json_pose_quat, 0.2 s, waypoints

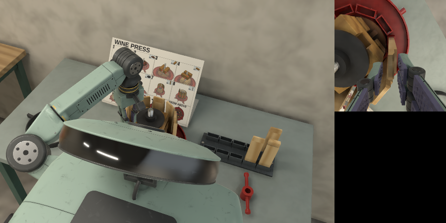R 548 202 249, 0 1 -100, -80 60 1, 21. Base. Camera -132 -113 1068, 67 18 -72, 32 -95 6
{"arm": {"position": [0.548, 0.202, 0.249], "rotation": [0.001, -0.447, 0.895, 0.006], "gripper": 0.021}, "base": [0.000, 0.000, 0.000]}

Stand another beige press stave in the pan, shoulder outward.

{"arm": {"position": [0.566, 0.131, 0.266], "rotation": [-0.001, -0.492, 0.870, 0.005], "gripper": 0.027}}
